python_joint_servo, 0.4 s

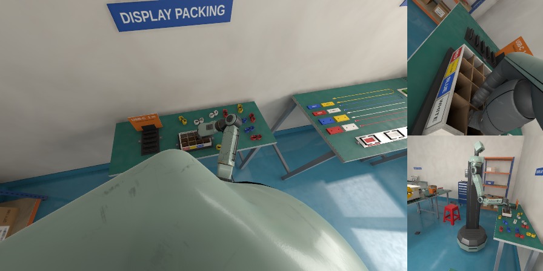R joints -42 16 90 51 -103 -97, 319 439 825, -5 29 -96, -84 50 19, 0, tips 19 47 149, 22 67 150, 8 54 75, -13 52 67. Torso joints 632. Base. Head 56 59. Camera 68 56 1597, 29 43 -85, 83 -56 0
arm.servo_j([-0.732, 0.284, 1.567, 0.896, -1.799, -1.692])
arm.gripper.move(0.000)
arm.move_thumb(0.019, 0.047, 0.149)
arm.move_index(0.022, 0.067, 0.150)
arm.move_middle(0.008, 0.054, 0.075)
arm.move_ring(-0.013, 0.052, 0.067)
torso.move(0.632)
base.move(0.000, 0.000, 0.000)
head.move(0.972, 1.024)

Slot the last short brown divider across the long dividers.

arm.gripper.move(0.008)
arm.move_thumb(0.020, 0.037, 0.148)
arm.move_index(0.021, 0.074, 0.150)
arm.move_middle(0.008, 0.053, 0.086)
arm.move_ring(-0.013, 0.050, 0.076)
head.move(0.971, 1.024)
